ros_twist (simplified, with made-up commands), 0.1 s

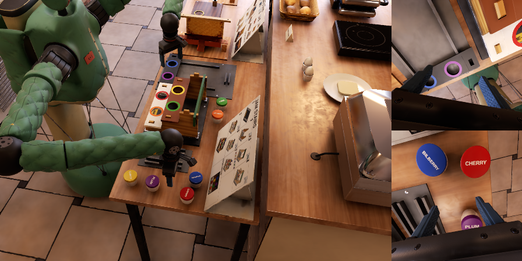R 671 -545 74, 0 0 -100, 0 -100 0, 75. L 530 75 153, 0 0 -100, -65 -76 0, 95. Base. Camera 863 -1237 1150, -10 65 -75, 98 17 2

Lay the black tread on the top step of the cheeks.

right_twist: {linear: {x: 0.000, y: 0.000, z: 0.000}, angular: {x: 0.00, y: 0.00, z: 0.00}}
right_gripper: {position: 0.075}
left_twist: {linear: {x: -0.035, y: 0.133, z: -0.056}, angular: {x: 0.02, y: 0.00, z: -1.30}}
left_gripper: {position: 0.095}
cmd_vel: {linear: {x: 0.000, y: 0.000}, angular: {z: 0.00}}
